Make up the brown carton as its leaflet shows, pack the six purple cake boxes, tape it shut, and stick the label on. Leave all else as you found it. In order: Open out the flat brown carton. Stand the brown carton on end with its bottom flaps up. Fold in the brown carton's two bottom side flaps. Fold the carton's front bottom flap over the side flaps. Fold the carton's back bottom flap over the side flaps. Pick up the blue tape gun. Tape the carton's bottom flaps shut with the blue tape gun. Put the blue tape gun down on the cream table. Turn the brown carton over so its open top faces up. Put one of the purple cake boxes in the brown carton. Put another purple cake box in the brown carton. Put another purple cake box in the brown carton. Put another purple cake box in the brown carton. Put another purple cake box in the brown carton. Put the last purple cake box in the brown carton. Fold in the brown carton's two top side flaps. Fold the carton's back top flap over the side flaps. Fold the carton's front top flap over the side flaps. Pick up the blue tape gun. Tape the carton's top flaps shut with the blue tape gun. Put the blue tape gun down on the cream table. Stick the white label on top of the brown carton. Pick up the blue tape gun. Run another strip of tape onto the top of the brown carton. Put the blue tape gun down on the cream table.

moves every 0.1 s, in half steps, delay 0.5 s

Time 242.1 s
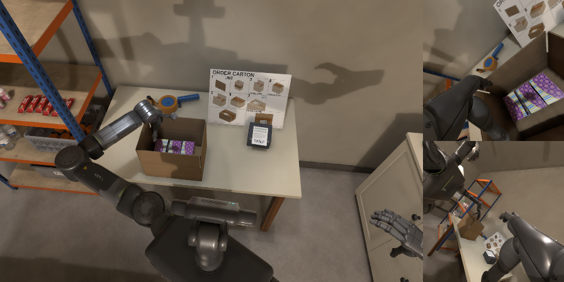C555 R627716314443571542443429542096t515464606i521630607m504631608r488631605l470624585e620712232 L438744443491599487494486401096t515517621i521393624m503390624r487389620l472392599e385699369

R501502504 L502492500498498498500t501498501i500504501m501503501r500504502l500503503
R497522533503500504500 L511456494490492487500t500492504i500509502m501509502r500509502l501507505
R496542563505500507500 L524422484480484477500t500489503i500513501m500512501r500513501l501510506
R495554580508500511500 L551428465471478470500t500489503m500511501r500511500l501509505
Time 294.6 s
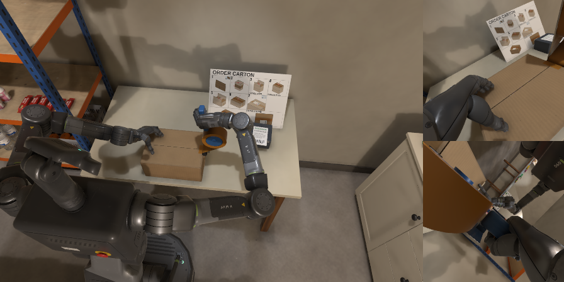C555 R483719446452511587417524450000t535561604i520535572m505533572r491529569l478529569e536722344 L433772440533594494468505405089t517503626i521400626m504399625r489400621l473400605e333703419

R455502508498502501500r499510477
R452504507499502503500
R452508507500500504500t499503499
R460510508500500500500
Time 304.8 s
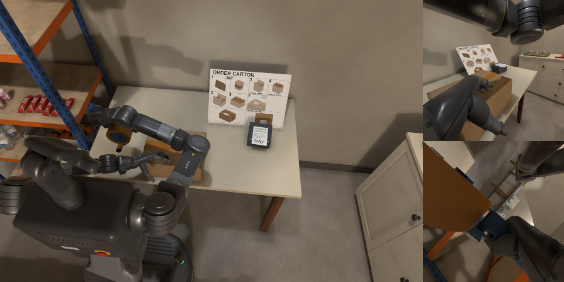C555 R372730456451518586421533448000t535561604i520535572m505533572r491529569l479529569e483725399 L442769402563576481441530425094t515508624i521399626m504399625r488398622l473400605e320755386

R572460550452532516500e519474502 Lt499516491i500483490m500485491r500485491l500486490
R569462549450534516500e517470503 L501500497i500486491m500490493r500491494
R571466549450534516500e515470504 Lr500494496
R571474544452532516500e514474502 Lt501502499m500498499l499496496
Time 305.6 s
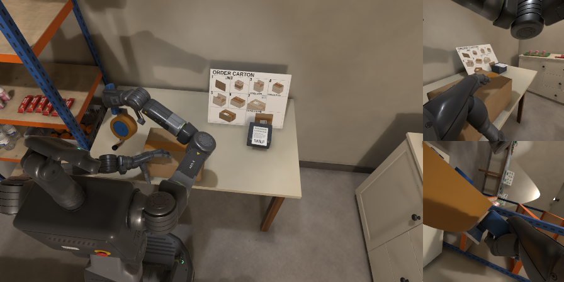C555 R393721471473553581405497470000t535561604i520535572m505533572r491529569l479529569e489718399 L442769402563576481441530425096t514528614i521380615m504379616r487379613l472385594e320755386

R574530521456528514500e517500490 L483392517486470504500
R574534521456528514500e514500491 L479388532482460504500
R572532522458528515500l499510475 L479390536480458505500
R574532521458528515500 L477388537478456506500
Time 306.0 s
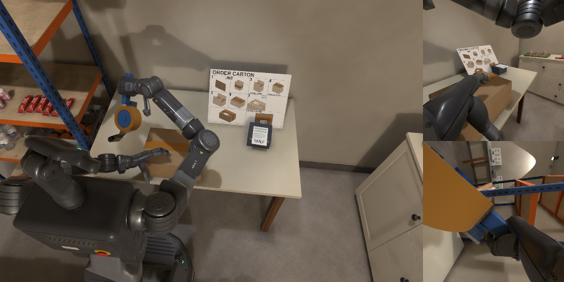C555 R410723479482574565402479497000t535561604i520535572m505533572r491529569l479529569e492716398 L441762401563575482443529423096t515528614i521379615m504378616r487378612l472384593e321754388

R568530519460526514500 L477388537479456507500
R543518511473516508500 L477386537481456507500e563392583
L478390539480456505500e537352584
L473400550478450506500e515338570
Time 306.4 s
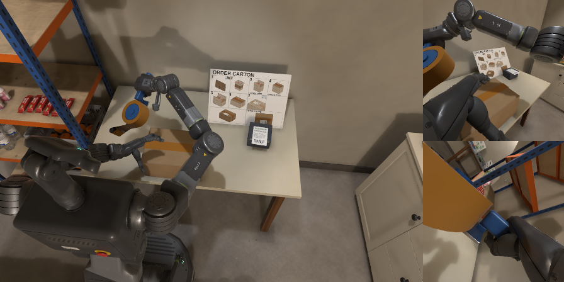C555 R423730483484587546406472520000t535561604i520535572m505533572r491529569l479529569e495717397 L438742406565575488461520410096t515528614i521379614m504378616r488378612l472384593e327752394

R496494495l500510475 L471418560477448506500e501352546
R498492496498500501500 L470450573475448507500e491380524
Rm500513486 L473482583475448507500e481402511
R499496498496500502500 L471500590477448506500e478414504
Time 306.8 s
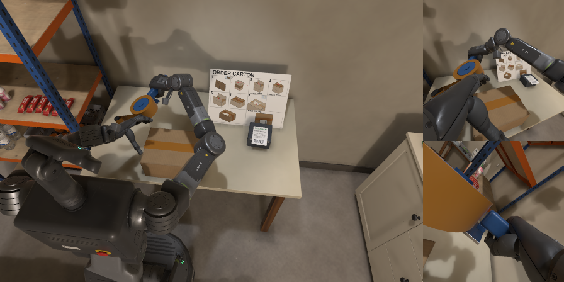C555 R435736486482594529413471540000t535561604i520535572m505533572r491529569l478528569e496716396 L433717416564577499495502400096t515528614i521378614m504378616r488378612l472384593e342729413

L473504590478448506500e485418500
L473506590478448506500e497424497
L474506582478452506500e506428495
L484502551486470504500e507458497
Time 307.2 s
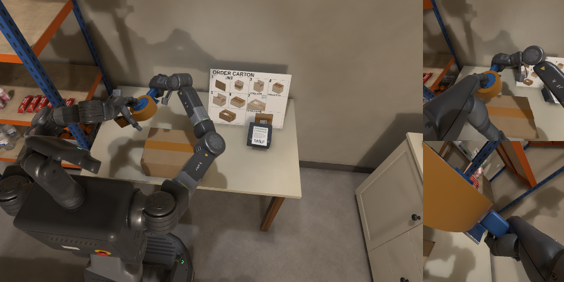C555 R435736486483594529413472540000t535561604i520535572m505533572r491529569l478529569e496716396 L427706432558581508533485407096t515528614i521378614m504378616r488378612l472384593e341702420

R500496496496500502500 L492498517e504484498
Ri500510481 Le500500500
Rr499510477
hold
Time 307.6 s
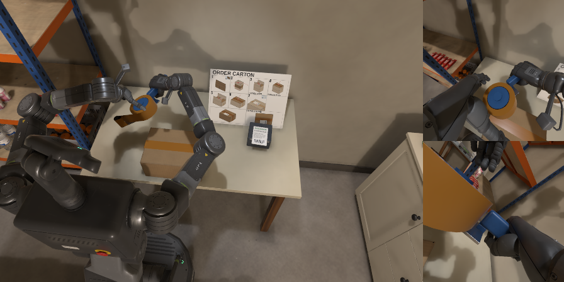C555 R435736486483594529413472540000t535561604i520535572m506533572r491529569l478529569e496716396 L422708449552584514562474426096t515528614i521378614m504378616r488378612l472384593e339690420

hold
Rl501510475
Rm499512485
R497494497 L498498496
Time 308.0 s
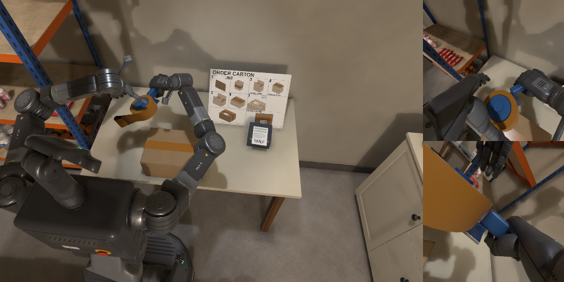C555 R435736486482594529413471540000t535561604i519535572m506533572r491529569l478529569e496716396 L420708454549586515569472433096t515528614i521378614m504378616r488378612l472384593e340684419

Rl500510475
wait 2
Ri501510481 L505516497t500495503i500506504m500505504r500505504l500503502e497496499
L512534497e502492499
Rr498510477 L515542495r500505503
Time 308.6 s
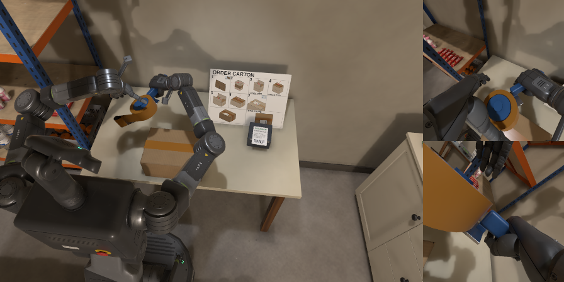C555 R435736486482594529413471540000t535561604i519535572m505533572r491529569l479529569e496716396 L420708454549586515568473432096t515528614i521378614m504378616r488378612l472384593e340684419

L517542494t500498501m500501500r500502501
L517544494t500497501i500503501m500502500
L515540495t500501499i500500499m500501500
L509524496t500501500i500499500
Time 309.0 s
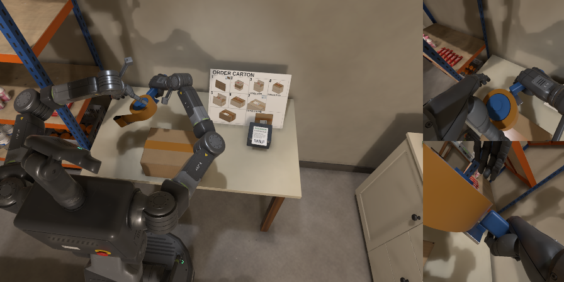C555 R435736486482594529413471540000t535561604i520535572m505533572r491529569l479529569e496716396 L422712454549586515568473432096t515525616i521383617m504382619r488381615l472388596e340684419

Lt500501500
L498498496
L498498496
Rm500512485 Lt500497501i500503501m500502501r500503502l499507505
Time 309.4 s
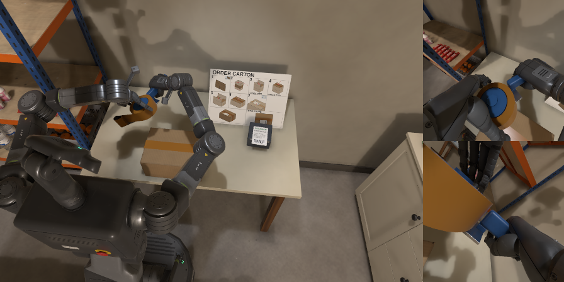C555 R435736486482594529413471540000t535561604i520535572m505533572r491529569l479529569e496716396 L425721453549586515568473432096t515522618i521386619m504384619r488383616l473389598e343687420

Lt500494503m500504503r500505503l499510506
Lm500504503r500505503
Lt500497502i500501500m500504503r500505503l500504502
Rl499510475 Lt500496502m500505503r500504503l500504502
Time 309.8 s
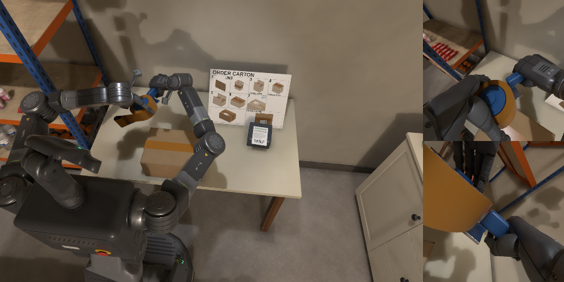C555 R435736486482594529413471539000t535561604i520535572m505533572r491529569l479529569e496716396 L426722453549586515568473432096t515523618i521383618m504384619r488383616l473389598e343688420

Lt500496502i500499500m500505503r500505503l500506503
Rr499510477 Lt500496502i500499499m500506502r500505502
Lm500500499r500506501l500504502
Lt500485503i500507503m500506501r499500500l500488494
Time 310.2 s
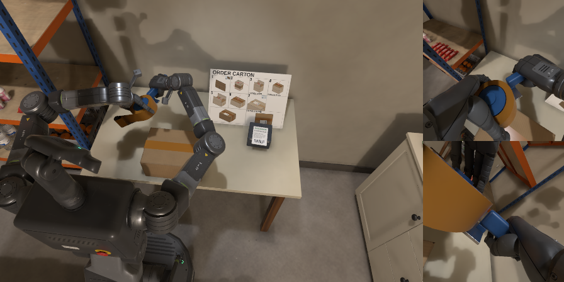C555 R435736486482594529413471539000t535561604i520535572m506533572r491529569l479529569e496716396 L426722453549586515568473432096t515517620i521385618m504388622r488389619l473402606e343688420

Lt501468504i499514505m500510501r500501500
Lt501456502i499520506m500516502r500502501l500490495
Lt501463501i499520506m500518502r501507502
Rl500510475 Lt500460502i500526508m501525502r501509502l500502501
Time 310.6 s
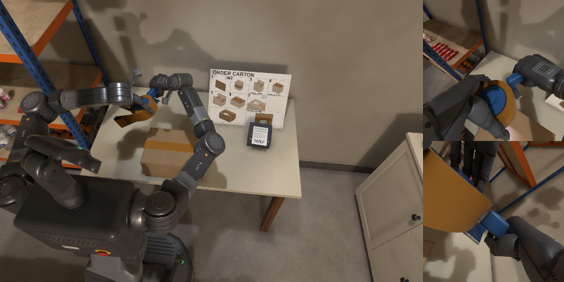C555 R435736486482594529413471539000t535561604i520535572m506533572r491529569l478528569e496716396 L426722453549586515568473432096t515516622i521384618m504391625r488394622l472407608e343688420

hold
L499498498499500498500l500501501
R498496496501500502500i501503495m500503496r499506491l500507487 Lt500456502m501523501l500499499
Rt500496506i501504505m500504501r499506492
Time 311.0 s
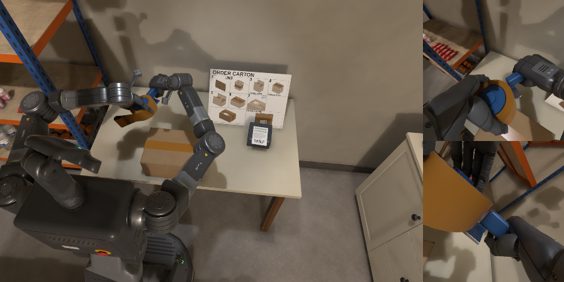C555 R435736486482594529413472540000t535561604i520535572m506533572r491529569l478528569e496716397 L426722453549586515568473432096t515505624i521387619m504390624r487393622l472395602e343688420

Rt498471520i502524535m499514521r498507506l500504493 Li499525507l500503502
Rt490433519i502565543m499544540r497527534l498511516
Rt482416499i501586525m499585534r496571542l494545535
Rt483434486i499566501m499577515r498590524l492585520 Ll500502501
Rr500568500l494583494
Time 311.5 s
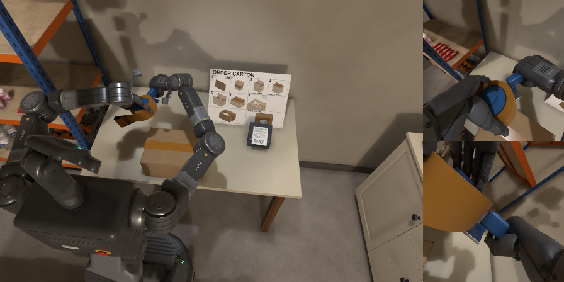C555 R435736486482594530413471540000t535561604i520536573m506533573r491530571l478529570e496716396 L426722453549586516569473433096t515509624i521387620m504391625r487395622l472398603e343688420

Rt497486490i500512494m500516495r501530491
Rt500495495m500509495r500512493 Lt501456502r502508502l500499499
Rt500497497m500506497l500504495
Ri500501499 Li498525507l500499500
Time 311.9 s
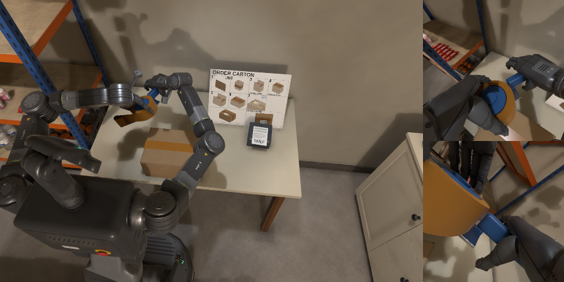C555 R435736486482594529413471540096t520478617i522618613m504610616r487596617l474575607e496716397 L426723453549586516569473433096t515509624i522387620m503391625r487394622l472401605e343688420

Ll500494497
R499490494t497500499
R503468488t499500499 Li498525507l500497498
R509444481t499500499
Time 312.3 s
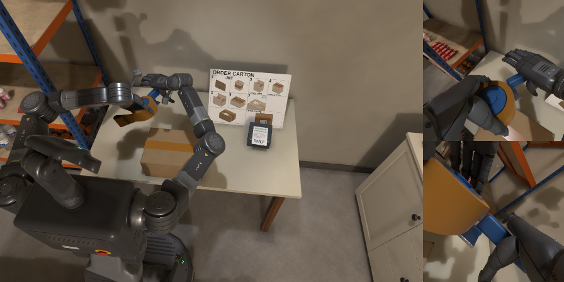C555 R435736486482594529413471540096t517464608i521630607m504629609r488630605l470624585e496716396 L426722453550586515568472433096t515509624i522387620m503391625r487394622l472401605e343688420

R511434477
R517434475 L494508505501504502500t501457502m501524501l500498499
R531432463499494507500 L485544534506518508500
R553434447499488516500 L473578561509530514500i497524506r503509502
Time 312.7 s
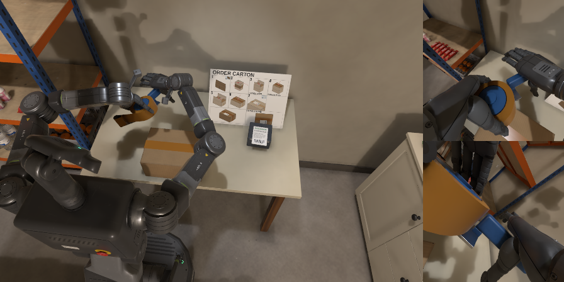C555 R435735485482594529413471540096t515464607i521630607m504630608r487631604l469625583e496716396 L426722453550585515568472433096t515509624i522386620m503391625r487394622l472396602e343688420

R571456430499486518500 L471592571509536515500
R586480414498486519500 L470592573510536517500
R593492406498484519500 L470594573510538517500
R594496403498484519500 L469594572510538517500
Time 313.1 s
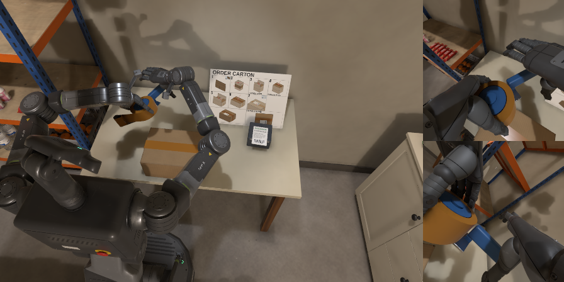C555 R438722481481594529413470539096t515464606i521630607m504630608r487631604l469625583e500711395 L425724454549586514567473430096t515509624i522387620m503391625r487394622l472395602e343689420

R593498406498484519500 L471592571510536517500
R591500407498484519500 L469592572510536517500
R591500407498484519500 L470596569511536515500
R591502407498486519500 L475598556510530513500
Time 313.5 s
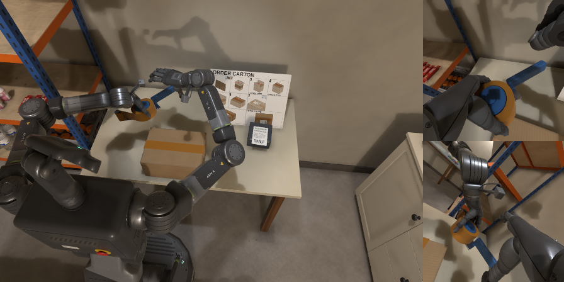C555 R453714466467591526414459531096t515464606i521630607m504630608r487631604l469625583e513713386 L420745470541591508549485414096t515509624i521387620m503391625r487395622l472395601e337697420

R592502409498486519500 L484600536509520509500t499457502i498522506m502524501l500501501
R589502410498484519500 L492586517504512505500
R587500411497484517500e522502437 L497550503
R583504413497486517500 L497512499t499457502l500502501
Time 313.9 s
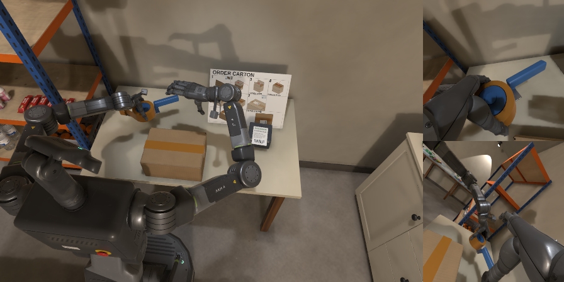C555 R475714444451584521418447521096t515464606i521630607m504630608r487631604l469625583e529719364 L413768486530595503522496403096t515509624i521387620m503391625r487395622l472395601e337707419

R579512419497486517500
R566514432498488514500
R535510462499492507500 Li497521506l500499499
R509504487499496503500
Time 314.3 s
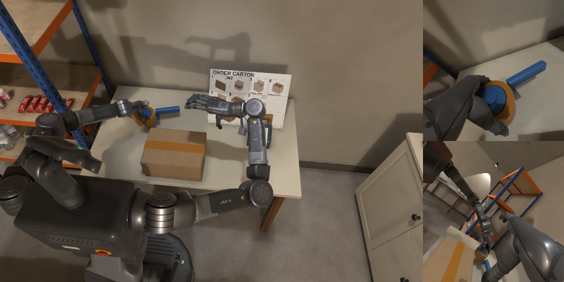C555 R493714426438577515424437513096t515464606i521630607m504630608r487631604l469625583e536719348 L411786492525597502512499401096t515509624i521387620m503391625r487395622l472396602e341716418

hold
Lt499457502r503509502l500498499
hold
hold
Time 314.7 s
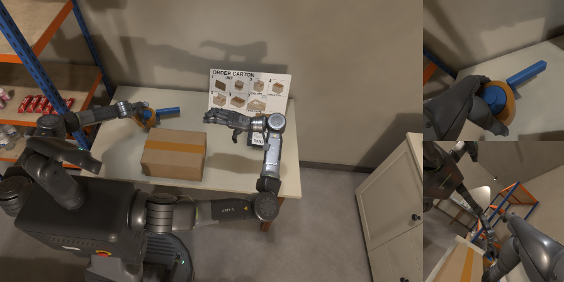C555 R507716412430571509429430509096t515464606i521630607m504630608r487631604l469625583e539718338 L411786491526597503512500401096t515509624i521387620m503391625r487395622l472397603e341716418

R497498495 L499492498
L497490499
hold
L497494497
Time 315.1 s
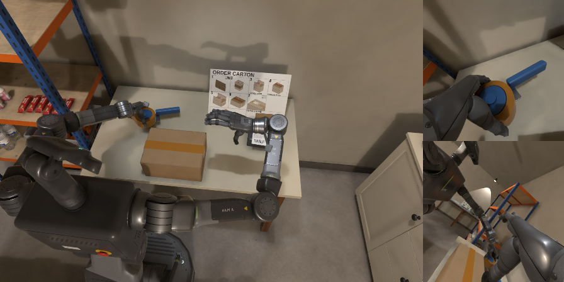C555 R506716413430571509430429508096t515464606i521630607m504630608r487631604l469625583e539718339 L411786492526597503512499401096t515509624i521387620m503391625r487395622l472395601e341716418

hold
hold
B504498500
B513492500
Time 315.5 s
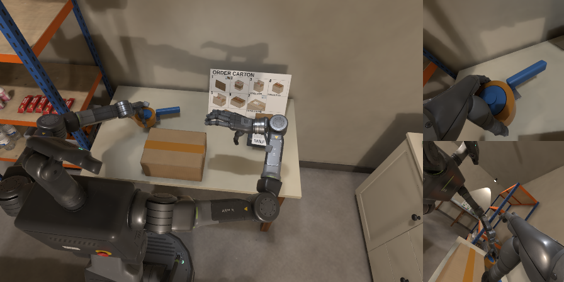C555 R507716412430571509430429508096t515464606i521630607m504630608r487631604l469625583e539718338 L411785492526597503512500401096t514509624i521387620m503391625r487395622l472395601e341716418

B526484501
B537478502
Lt499458502i497520506m502525501r503510502 B546473502
B550470501
B551470501
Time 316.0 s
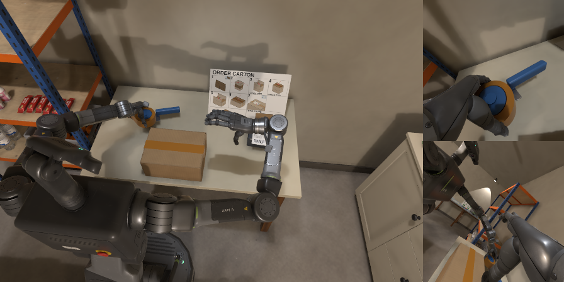C555 R507716413430571509430430508096t515464606i521630607m504630608r487631604l469625583e540719341 L411785492526597503512500401096t514509624i521387620m503391625r487395622l472395601e343716420

B546472502
B539477502
B527484501
B515491500
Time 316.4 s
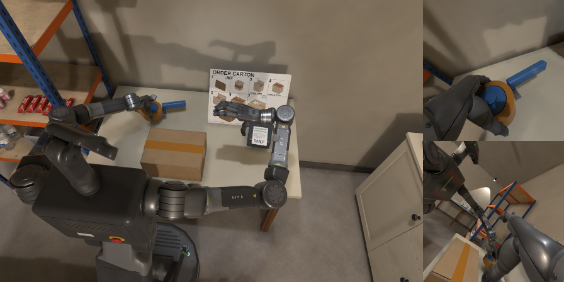C555 R516716426430571508430429508096t515464606i521630607m504630608r487631604l469625583e549719353 L420785505526597503513500401096t514509624i521387620m503391625r487395622l472395601e352716431

L492492493502500499500
hold
hold
hold
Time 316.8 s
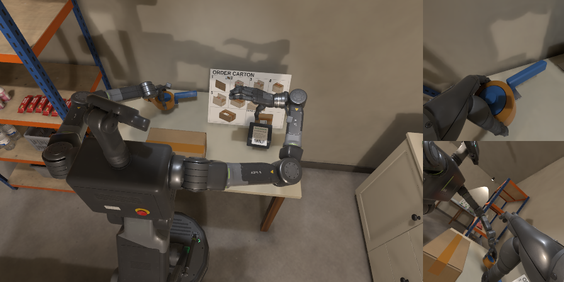C555 R532717448430571508430429508096t515464606i521630607m504630608r487631604l469625583e566718374 L436786526525597503513499401096t514509624i521387620m503391625r487395622l472395601e366716452

hold
Lt499459502i497519506r503511502
hold
L496492495
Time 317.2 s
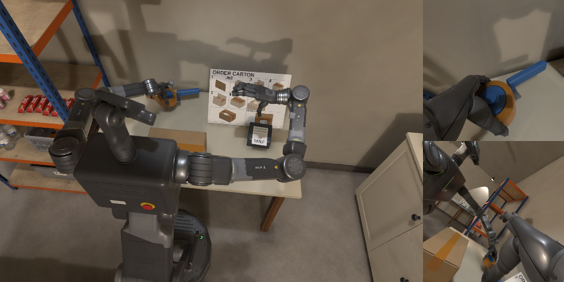C555 R533716448430571508429429508096t515464606i521630607m504630608r487631604l469625583e567718374 L436785527526597503513500401096t514509624i521387620m503391625r487395622l472395601e367716453

hold
hold
L497524499
L497550499
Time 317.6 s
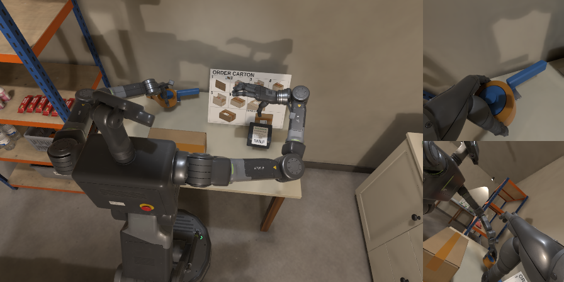C555 R534717449430571508430429508096t515464606i521630607m504630608r487631604l469625583e566719375 L437786527526597503513500401096t514509624i521387620m503391625r487395622l472395601e368716453

L497558497
L496548500
L497536497
L497524497
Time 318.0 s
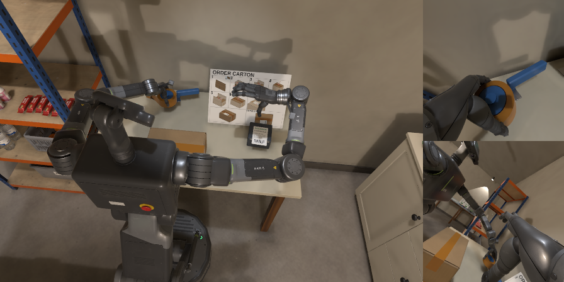C555 R533716449430571508430429508096t515464606i521630607m504630608r487631604l469625583e566718375 L436785527526597503513500401096t514509624i521386620m503391625r487395622l472395601e368717453

L497508499
L497504497
Lt498459502i497518505m501526501
hold
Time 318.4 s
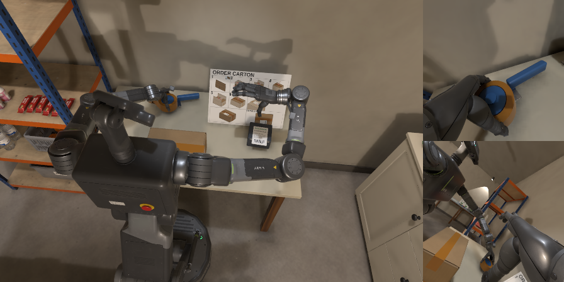C555 R533716449430571508430429508096t515464606i521630607m504630608r487631604l469625583e566718375 L436798527526597503513499401096t514509624i521386620m503391625r487395622l472395601e372723451

Lt498470504i498513505m501518502r502508502
Lt499490502i499504502m501507501r501503501
Lt501500500i500499500m500499500r500499500
Lt501500500i500500499m500499499r500499499l500498499
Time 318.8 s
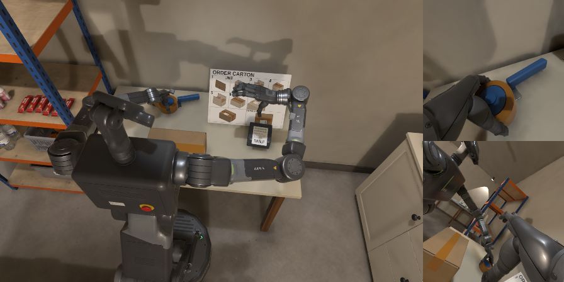C555 R533716448430571508430429508096t515464606i521630607m504630608r487631604l469625583e566718375 L436799527526596504513501401096t515509624i520386620m504391625r487395622l472395601e372724451

Li500499499m500498498r500498499l500497498
Lt499500500i499499499m500498498r500497498l500497498
Lt500503499i499495497m500495497r500494497l500496497
Lt500513493i500491493m500492494r500489493l500492494
Lt498513492i501494494m500495496r500492495
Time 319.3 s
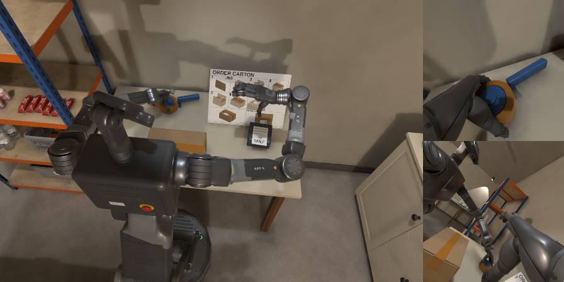C555 R533716449430571508430429508096t515464606i521630607m504630608r487631604l469625583e566719375 L436800527526597504513501401096t515512623i521384619m504389625r487394622l472394601e372724451

Lt500508495i501499499m500499499
L499494498t500500499i500503502
L499474498t503498501i500505504
L499450498t501498501i500505504
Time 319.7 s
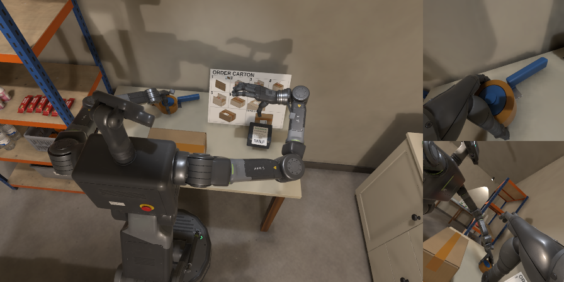C555 R533716449430571508430429508096t515464606i521630607m504630608r487631604l469625583e566718375 L436800527526597503513500401096t515518621i520379615m504384621r487387618l472390598e373724451

L497438499i500505504
L497438497i500503502
L498440496
L499444498
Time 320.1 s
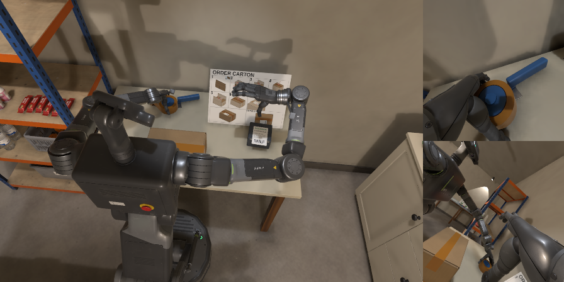C555 R533716449430571508430429508096t515464606i521630607m504630608r487631604l469625583e566718375 L436800527526597503513500401096t515524616i521378614m504383619r487383615l472385595e373724451

L499462498
hold
hold
hold
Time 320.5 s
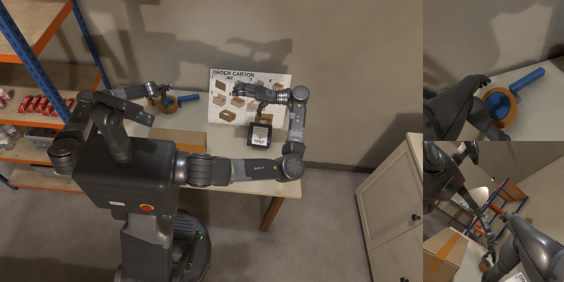C555 R533716449430571508430429508096t515464606i521630607m504630608r487631604l469625583e566718375 L436786527526597504513500401096t516523617i521384618m504383620r487382615l472385595e367716453

hold
hold
L497502499
hold
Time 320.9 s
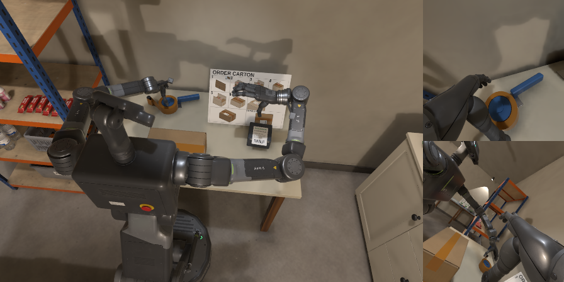C555 R533716449430571508430429508096t515464606i521630607m504630608r487631604l469625583e566718375 L436782527526597503513500401096t516523617i521384618m504383620r487382615l472385595e366714453

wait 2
L497446497500474485500t500496502i500505503m500505503r500505503l500504503
L494400496498448470500t500491505i500510506m500511505r500510506l500509507
L488388492500432461500t500489506i500512506m500513505r500512506l500511508
L485412487500428456500i500513504m500512503r500512503l500510506
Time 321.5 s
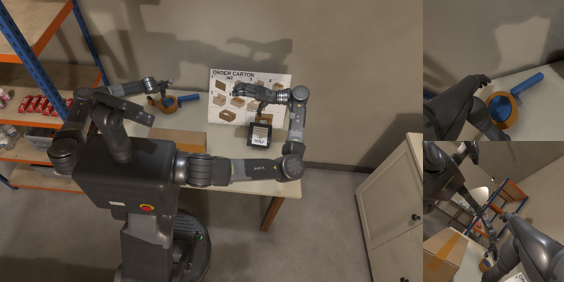C555 R533716449430571508430429508096t515464606i521630607m504630608r487631604l469625583e566718375 L436782527526597503513500401096t516523617i521384618m504383620r487382615l472385595e367714453

L482444484502428455500t500493503i500511502m500510501r500511501l500509505
L478472481502428455500t500490502i500508501m500511500r500512500l500507503
L477494478504428456500t500490501i500510500m500512500r500512500l500503502
L479500477506428455500t500490500i500513500m500512500r500512500
